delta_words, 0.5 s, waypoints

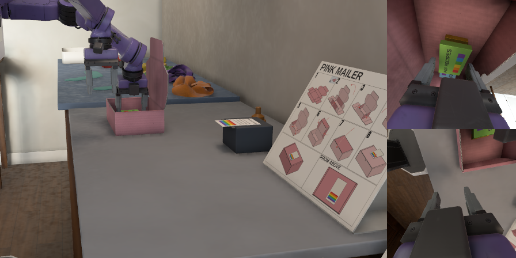R -270 248 1468, 0 100 1, 96 0 29, 60. L -208 347 1652, -8 96 28, -96 0 -28, 76. Base. Camera 401, 0 24 97, 100 -1 0

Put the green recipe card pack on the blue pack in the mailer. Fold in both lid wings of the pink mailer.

R right 141 up 50 near 3 tipaway 23 tipleft 7 close 25 L left 12 up 95 away 29 tipaway 0 close 40 B500500500
